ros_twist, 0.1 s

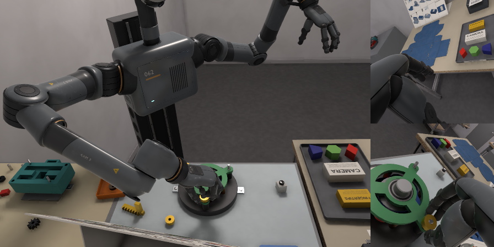R 534 -140 78, 2 0 -100, 31 95 1, 23, tips 10 28 123, 25 67 125, 6 68 125, -13 40 61. L 370 504 281, 0 0 -100, -100 0 0, 96, tips 17 13 122, 29 -106 123, 6 -107 125, -18 -107 121. Base. Camera 935 -371 663, -72 37 -58, 53 84 -12

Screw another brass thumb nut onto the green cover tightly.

right_twist: {linear: {x: -0.004, y: 0.003, z: -0.006}, angular: {x: -0.03, y: 0.05, z: 1.79}}
right_gripper: {position: 0.036}
right_thumb: {thumb_x: 0.018, thumb_y: -0.023, thumb_z: 0.000}
right_index: {index_x: 0.011, index_y: 0.050, index_z: -0.009}
right_middle: {middle_x: 0.000, middle_y: 0.034, middle_z: -0.009}
right_ring: {ring_x: 0.000, ring_y: 0.000, ring_z: 0.020}
left_twist: {linear: {x: 0.000, y: 0.000, z: 0.000}, angular: {x: 0.00, y: 0.00, z: 0.00}}
left_gripper: {position: 0.096}
left_thumb: {thumb_x: 0.000, thumb_y: 0.000, thumb_z: 0.000}
left_index: {index_x: 0.000, index_y: 0.000, index_z: 0.000}
left_middle: {middle_x: 0.000, middle_y: 0.000, middle_z: 0.000}
left_ring: {ring_x: 0.000, ring_y: 0.000, ring_z: 0.000}
cmd_vel: {linear: {x: 0.001, y: 0.000}, angular: {z: -0.01}}
